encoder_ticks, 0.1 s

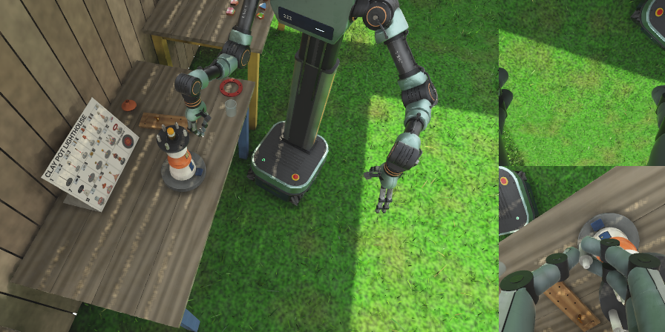R joints 34 -4 79 4 -111 13, 586 -177 326, 3 13 -99, 99 -16 1, 1, tips 0 -10 145, 12 7 146, -12 10 147. L joints 15 50 88 50 -103 33, 466 512 338, 1 -1 -100, -83 -56 0, 126, tips 0 79 143, 12 -78 144, -12 -78 144. Torso joints 881. Base. Camera 1168 414 1444, -42 -26 -87, -54 84 0
2434,2002,2949,2095,788,2192,1,0,-10,145,12,7,146,-12,10,147,2215,2616,3053,2620,875,2422,126,0,79,143,12,-78,144,-12,-78,144,881,0,0,2048

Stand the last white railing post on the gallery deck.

2545,2014,2810,2080,809,2126,0,0,-5,144,12,5,145,-12,5,145,2214,2617,3055,2622,875,2423,126,0,80,143,12,-78,145,-12,-77,145,881,0,0,2048
